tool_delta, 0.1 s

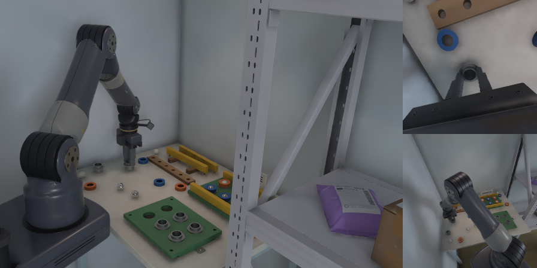R -247 645 1355, 0 100 0, 65 0 -76, 31. Base. Camera 1481, 2 36 93, 100 -5 0

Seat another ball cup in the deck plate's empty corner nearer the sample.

R497516473500500500469 B500500500
